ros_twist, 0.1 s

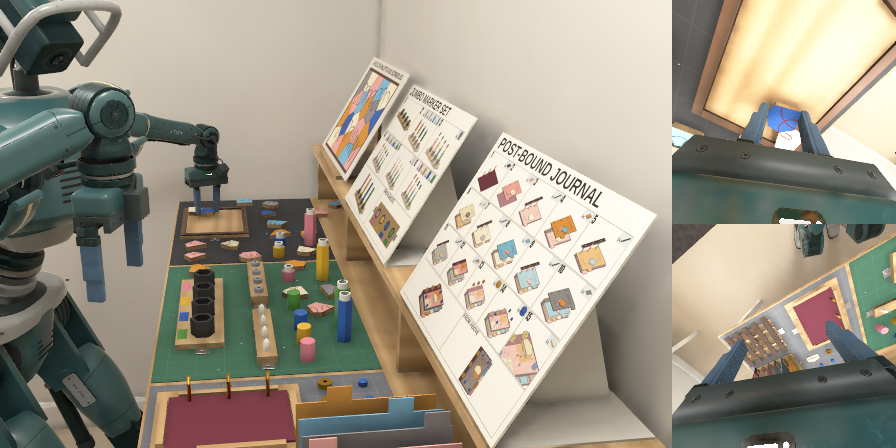R 311 -332 290, 1 0 -100, 0 100 0, 110. L 96 759 32, -1 1 -100, -80 -59 0, 42. Base. Camera 691 -1165 652, -11 94 -31, 99 12 2

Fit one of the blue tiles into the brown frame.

right_twist: {linear: {x: 0.000, y: 0.000, z: 0.000}, angular: {x: 0.00, y: 0.00, z: 0.00}}
right_gripper: {position: 0.110}
left_twist: {linear: {x: 0.000, y: 0.000, z: -0.013}, angular: {x: 0.00, y: 0.00, z: 0.00}}
left_gripper: {position: 0.036}
cmd_vel: {linear: {x: 0.000, y: 0.000}, angular: {z: 0.00}}
